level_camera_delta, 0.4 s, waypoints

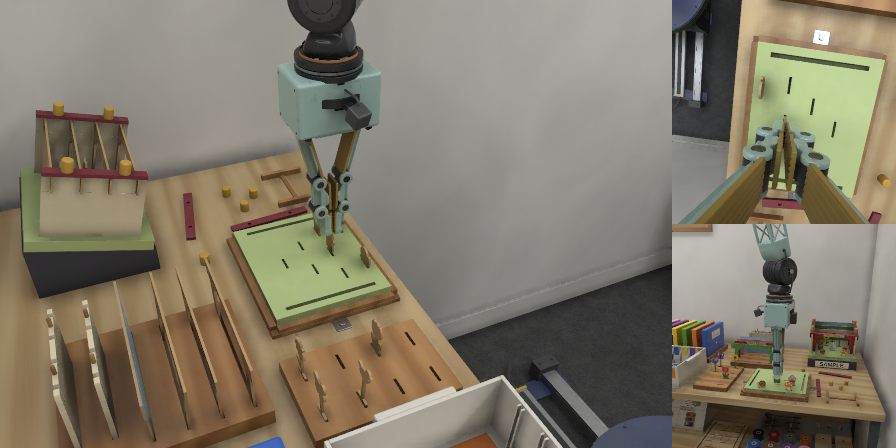R -6 549 765, 0 100 0, -92 0 -40, 2. Base. Camera 639, 0 59 81, 100 -1 0

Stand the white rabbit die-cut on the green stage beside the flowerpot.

R500502500500500500498 B500500500
